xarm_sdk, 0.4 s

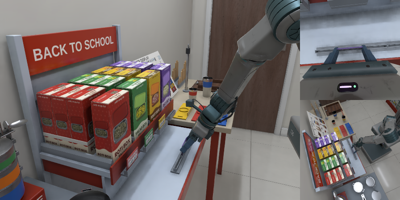R 540 13 7, 53 -6 -85, -11 -99 1, 69. Base. Camera 451 785 478, 27 -90 -35, -96 -28 -2
arm.set_servo_cartesian([540.3, 12.6, 6.6, 179.6, -32.1, -6.3])
arm.set_gripper_position(534)
base.move(0.0, 0.0, 0.0)

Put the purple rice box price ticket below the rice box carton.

arm.set_servo_cartesian([547.2, 6.6, 58.8, 179.6, -32.1, -6.3])
arm.set_gripper_position(496)
base.move(-0.2, 0.0, 0.0)
